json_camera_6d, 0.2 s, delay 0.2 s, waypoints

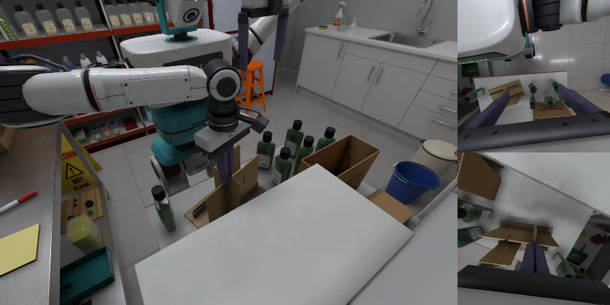R -7 66 536, 3 76 65, -67 50 -55, 2. L 99 -279 624, 2 76 65, 81 -40 43, 128. Base. Camera 586, -2 -76 -65
{"right": {"position": [-0.007, 0.066, 0.536], "rotation": [0.740, 0.424, -0.522, -0.672, 0.496, -0.550], "gripper": 0.002}, "left": {"position": [0.099, -0.279, 0.624], "rotation": [-0.587, -0.517, 0.623, 0.809, -0.396, 0.434], "gripper": 0.128}, "base": [0.000, 0.000, 0.000]}

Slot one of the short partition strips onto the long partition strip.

{"right": {"position": [-0.007, 0.065, 0.536], "rotation": [0.737, 0.426, -0.525, -0.676, 0.493, -0.548], "gripper": 0.026}, "left": {"position": [0.100, -0.279, 0.623], "rotation": [-0.587, -0.517, 0.623, 0.809, -0.396, 0.434], "gripper": 0.128}, "base": [0.000, 0.000, 0.000]}
